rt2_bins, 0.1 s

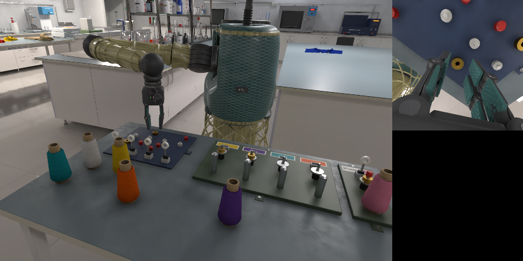R 494 -347 58, 0 0 -100, 22 -97 0, 34. Camera 1363 -63 455, -90 -12 -43, -14 99 3

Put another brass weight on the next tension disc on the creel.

0 128 128 124 128 128 128 177
